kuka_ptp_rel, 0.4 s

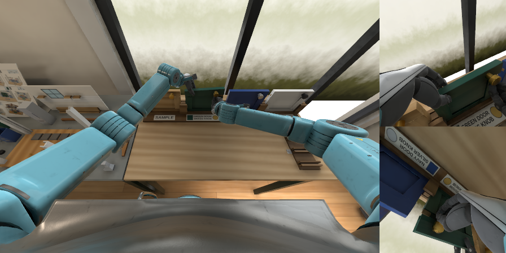R joints 60 32 -84 92 6 -55 -89, 613 -141 163, 100 0 1, 1 19 -98, 0, tips 22 50 118, 23 58 124, 6 51 121. L joints 58 -1 -40 54 28 -55 42, 649 -18 175, 0 -43 -90, -100 -1 0, 13, tips 14 -33 124, 24 -60 126, 6 -61 125. Torso joints 388. Base. Head 0 56. Camera 113 0 632, 56 0 -83, 0 -100 0

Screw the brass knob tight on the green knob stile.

R: PTP_REL {A1 0.00, A2 -0.02, A3 0.01, A4 -0.08, A5 0.03, A6 0.06, A7 -0.02}
R: GRIP(28.3)
R: SET_thumb({thumb_x -4.2, thumb_y -36.3, thumb_z 10.7})
R: SET_index({index_x 2.8, index_y 23.2, index_z 5.7})
R: SET_middle({middle_x 1.3, middle_y 22.2, middle_z 6.3})
L: PTP_REL {A1 0.06, A2 -0.05, A3 0.00, A4 -0.17, A5 0.03, A6 0.06, A7 -0.05}
L: GRIP(0.0)
